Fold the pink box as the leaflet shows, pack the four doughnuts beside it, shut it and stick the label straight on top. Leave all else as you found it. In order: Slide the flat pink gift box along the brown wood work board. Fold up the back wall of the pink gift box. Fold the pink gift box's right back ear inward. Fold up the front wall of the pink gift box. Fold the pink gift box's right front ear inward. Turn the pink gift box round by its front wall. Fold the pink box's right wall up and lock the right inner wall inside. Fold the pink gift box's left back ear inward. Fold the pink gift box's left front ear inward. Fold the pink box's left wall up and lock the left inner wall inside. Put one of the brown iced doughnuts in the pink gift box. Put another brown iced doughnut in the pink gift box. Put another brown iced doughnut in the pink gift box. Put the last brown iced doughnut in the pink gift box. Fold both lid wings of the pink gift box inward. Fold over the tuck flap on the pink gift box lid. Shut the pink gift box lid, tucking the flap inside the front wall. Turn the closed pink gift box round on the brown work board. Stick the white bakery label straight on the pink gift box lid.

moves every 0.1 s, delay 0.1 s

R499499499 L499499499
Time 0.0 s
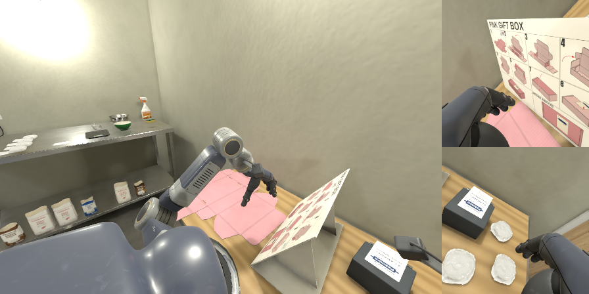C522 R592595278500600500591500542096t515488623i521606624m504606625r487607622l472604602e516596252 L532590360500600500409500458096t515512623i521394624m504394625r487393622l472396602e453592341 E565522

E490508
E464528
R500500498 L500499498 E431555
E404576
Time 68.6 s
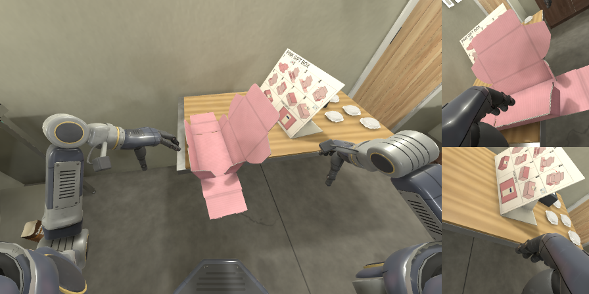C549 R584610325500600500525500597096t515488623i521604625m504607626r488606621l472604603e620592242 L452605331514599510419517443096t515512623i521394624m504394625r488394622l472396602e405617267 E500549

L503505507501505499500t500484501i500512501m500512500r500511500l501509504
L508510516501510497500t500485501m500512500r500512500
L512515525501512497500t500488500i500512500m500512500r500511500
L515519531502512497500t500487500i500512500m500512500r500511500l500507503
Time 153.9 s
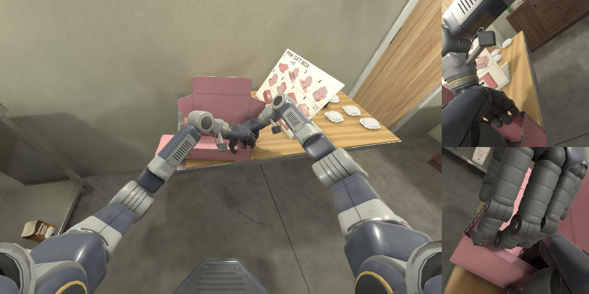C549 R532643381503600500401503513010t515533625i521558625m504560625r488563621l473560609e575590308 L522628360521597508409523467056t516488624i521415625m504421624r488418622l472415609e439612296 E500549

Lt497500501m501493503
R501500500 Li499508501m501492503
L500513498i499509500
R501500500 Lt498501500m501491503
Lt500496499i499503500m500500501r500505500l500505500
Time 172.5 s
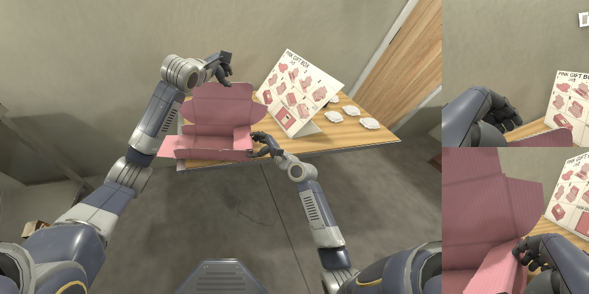C549 R533632366428558538526472592078t516501624i526597625m503592625r488588622l472590609e575631249 L505569388554575538498546411028t515476624i521433626m504432626r488430622l473429609e437598307 E500549

L485534474503517503500t500495500i500506500m500506500r500505500l500505500
L492548485502518503500t500495500i500506500m500506500r500505500l500505500
L496553493502518503500t500495500i500506500m500506500r500505500l500505500
L499554498503517502500t500495500i500507500m500506500r500505500l500505500
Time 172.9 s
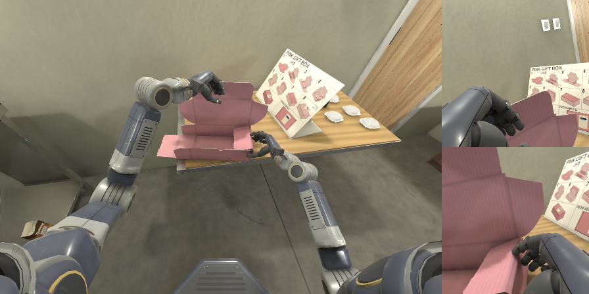C549 R533631367428558538526472592078t516502624i526598625m503592625r488588622l472590609e575631249 L499581376558577527474549417015t515470625i521440626m504440626r488437622l473436609e427609297 E500549

L503555499503517502500t500495500i500507500m500506500r500505500l500505500
L510553500503517503500t499495500i500506499m500506499r500505500l500505500
L517550501503517504500t499495500r500506500l500505500
L525547502503517504500t500495500r500506500l500505500
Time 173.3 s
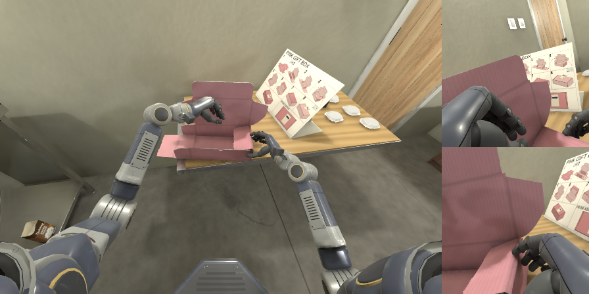C549 R533631367428559538526472592078t516501624i526597625m503592625r488588622l472590609e575631249 L501604375561578515452551429001t515464625i521448626m504447626r488443622l473442609e427616289 E500549

L530543504503517503500t500494500
L529535505504517503500t501492497i500504498m500502499
L523526504504517503500t503478490i499512495m501506497
L513514503503512502500t503478490i499513495
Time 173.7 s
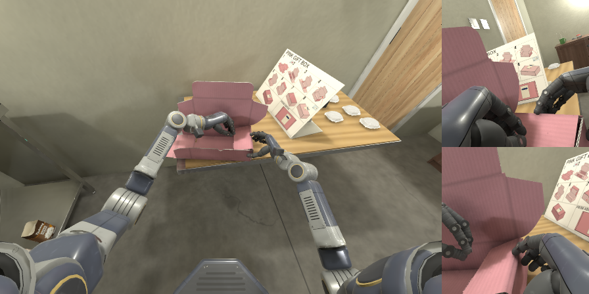C549 R533631367428558538526472592078t516501624i526597625m503592625r488588622l472590609e575631249 L512623376559580503433551446000t515459625i521449625m504450625r488449622l473447609e435613294 E500549

L504505501t502489495i499508497m500503499
Lt501499499i500503499m500500501
Lt500500499i500502499
Lt500499499
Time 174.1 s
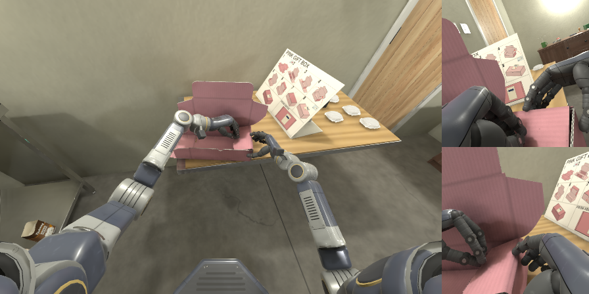C549 R533631366428558538526472592078t516501624i526597625m503592625r488588622l472590609e575631249 L516627376558581498427551455000t515458623i521449625m504451625r488449622l473447609e438610298 E500549

hold
L500504500
L503517501
L506526502e506500500
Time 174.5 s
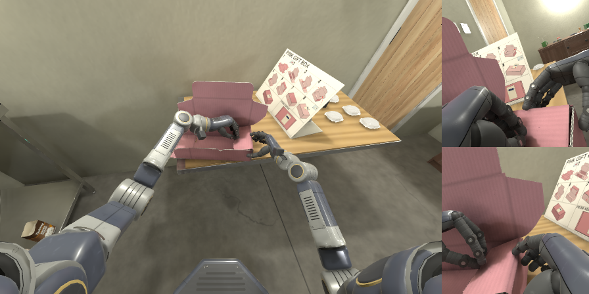C549 R533631367428558538526472592078t516501624i526597625m503592625r488588622l472590609e575631249 L516628377558582499427551455000t515459623i522449625m504451625r488449622l473447609e438610298 E500549

L508526501
L509520500t502487495i499508497m500503498
L511515499t504471486i498516492m501507495
L511511499t507459475i497524487m501510493
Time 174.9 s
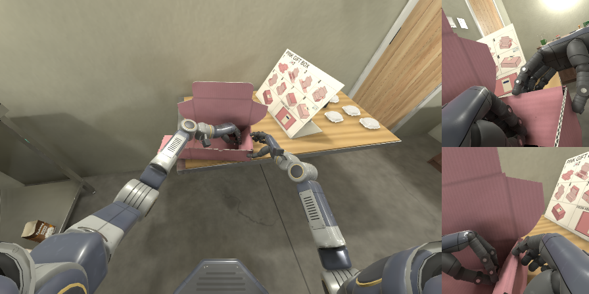C549 R533632366428559538526472592078t516501624i526597625m503592625r488588622l472590609e575631249 L520638377558581498427551455000t515457623i522450625m504452624r488449622l473447609e441611298 E500549

L509508499t507462476
L508506499
L507504499t508467478m502510495
L505503499t508469479i498523488
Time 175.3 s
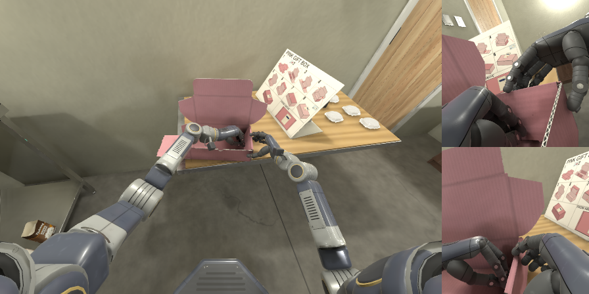C549 R533632366428559538526472592078t516501624i526597625m503592625r488588622l472590609e575631249 L524642377558581498427551455000t513451621i521450625m502452624r488449622l473447609e444611298 E500549

Lt506475484i499518491m502507496
Lt504483489i499514494m500506497
Lt502490494i501510497m499503499
Lt500499498i500505499m499501500
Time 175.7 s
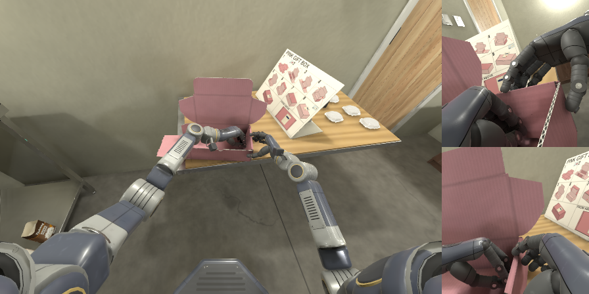C549 R533632366428559538526472592078t516501624i526597625m503592624r488588622l472590609e575631249 L525642377558581499427551455000t514451620i525452625m503451624r488449622l473447609e445611298 E500549

Lt499509502i498496501m500499501
hold
R499507500 Lt499506501i500497501m500498501
R500508500
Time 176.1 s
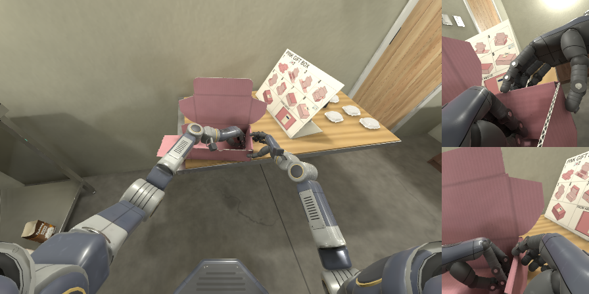C549 R533632366428559538526472592078t516501624i526597625m503592625r488588622l472590609e575631249 L525642377558581499427551455000t513454620i523452625m503452625r488449622l473447609e445611298 E500549

R501509500 Lt499505501i501496501
hold
hold
hold
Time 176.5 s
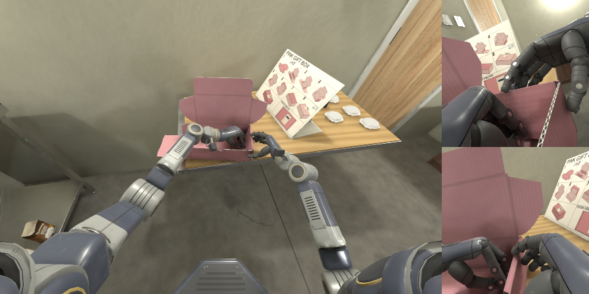C549 R533632367428558538526472592079t516501624i527598625m503592625r488588622l472590609e575631249 L525642377558581499427551455000t513456620i523452625m503451625r488449622l473447609e445611298 E500549

hold
L500500500t500503501
L501500500
L504500500
L506501500m500501500
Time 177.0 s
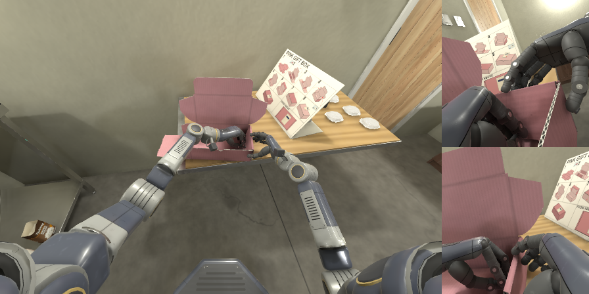C549 R533632367428558538526472592079t516501624i527598625m503592625r488588622l472590609e575631249 L525642377558581499427551455000t512458620i523453625m503449626r488449622l473447609e446611298 E500549

L507501500
L507500499
L506500499m501501499
L504500499
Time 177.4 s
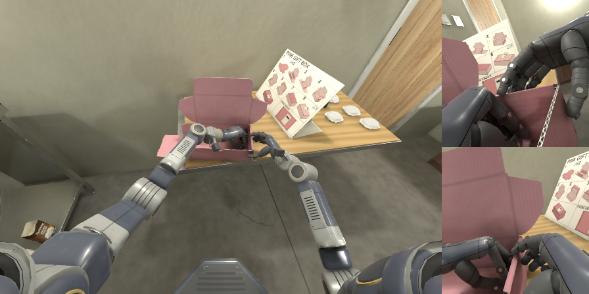C549 R533632366428558538525472592078t516501624i527597625m503592625r488588622l472590609e575631249 L528642377558582499427551455000t511458620i522454624m503450626r488449622l473447609e447611298 E500549

L503500500
hold
hold
L490499499
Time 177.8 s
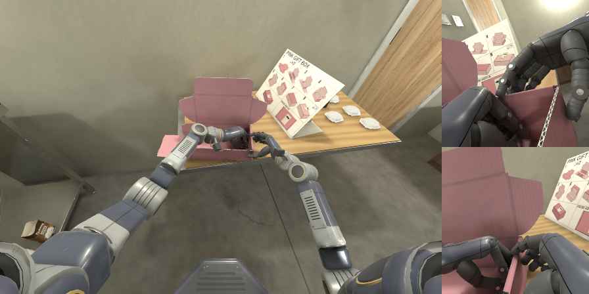C549 R533632367428559538525472592079t516502624i527598625m503593625r488588622l472590609e576631249 L529642377558581499427551455000t511459620i522454624m504450625r488449622l473447609e448610299 E500549

L479498500
L473498500
L471498499499499500500i501496501
L464498496498494499500t500502501i501494502m500499500r500499500l500499500
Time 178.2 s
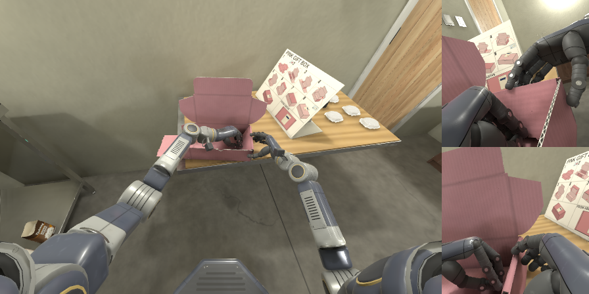C549 R533632367428558538525472592079t516502624i527598625m503593625r488588622l472590609e575631249 L520642376558581499427551455000t512459620i523452625m504450625r488449622l473447609e444612297 E500549

L457498492498489498500t500506502i502491503m500495500r500495500l500495500e472520473
L457488490498487498500t500508502i500488502m500493500r500493500l500494500e472520469
L463475491497487498500i500489502m500493500r500493500l500494500
L474464492497487498500t501505501i499492500m500494500r500494500l500494500
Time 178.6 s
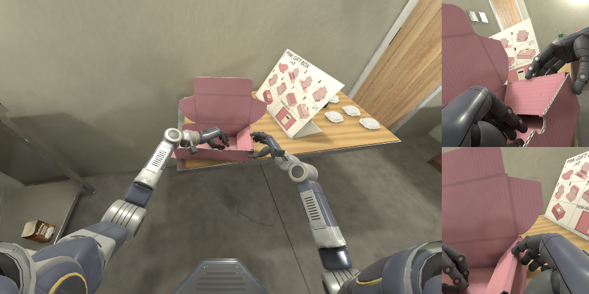C549 R533632367428558538526472592079t516502624i527598625m503593625r488588622l472590609e575631249 L503638374560580506437551442006t512465622i523444627m504444625r488444622l473442609e433619287 E500549

L485456494497487498500t502503501i499492500m500496500r500496500l500495500
L491451496497487498500t502503501i499493500m500496500r500496500l500496500
L494449498497487498500t501503501i499497499m500496500r500496500l500496500
L498449500497486497500i500499498
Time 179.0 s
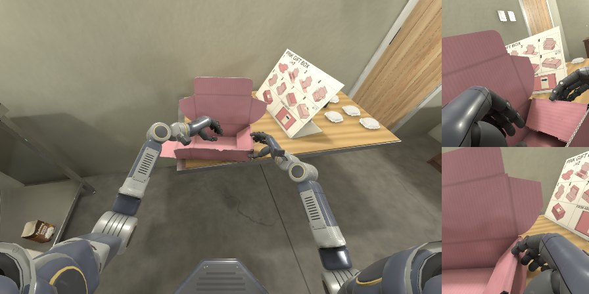C549 R533632367428558538526472592079t516502624i527598625m503593625r488588622l472590609e575631249 L496618372560579515451550429017t514469623i522435628m504438625r488438622l473436609e428622280 E500549

L501449502497486497500t501503500i500499498m500497500r500497500l500497500
L504449503497487498500t501503500i500497499m500497500r500497500l500497500
L506449505497487498500t501504501i499497500m500496500r500496500l500496500
L508450507497486497500i499497500e502477529
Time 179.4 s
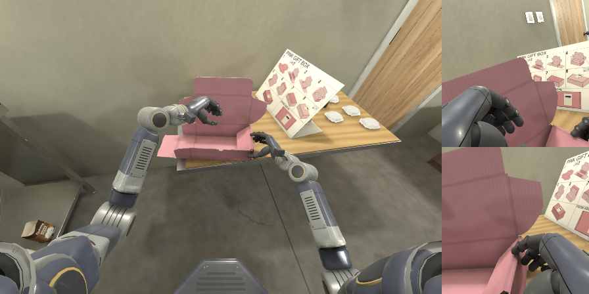C549 R533632367428558538526472592079t516502624i527598625m503592625r488588622l472590609e575631249 L496596373559578524469549418024t514473624i522434625m504434625r488434622l473432609e427619286 E500549

L508451509497486497500t501504500i500496500m500496500r500496500l499496500
L510453515497486497500i500497500
L513459523497486498500t500503500i500497500m500497500r500497500l500497500
L517474533497486498500i500498500m500497500r500498500l500498500
